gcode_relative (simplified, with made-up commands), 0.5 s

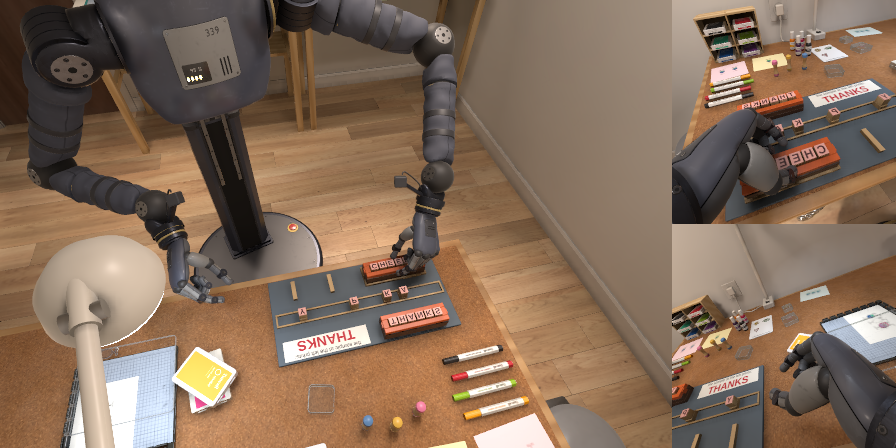R 439 -150 124, 54 61 -57, 75 -66 0, 15, tips 15 26 124, 15 67 125, 6 43 74, -10 40 66, -21 39 60. L 532 235 57, -13 -49 -86, -96 27 -1, 18, tips 13 -25 123, 15 -71 125, 6 -43 74, -10 -40 66, -22 -39 60. Base. Camera 864 -122 811, -53 30 -79, 49 87 0

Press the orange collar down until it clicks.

T1 G91 G1 X0.0 Y0.0 Z0.0 A0.0 B0.0 C0.0 S14.3
T2 G91 G1 X0.7 Y6.5 Z34.5 A-1.2 B0.5 C0.8 S42.3
T2 M100 (thumb) 10.6 5.1 1.0
T2 M100 (index) 0.1 -11.8 -0.1
M100 (base) -0.1 0.0 0.0
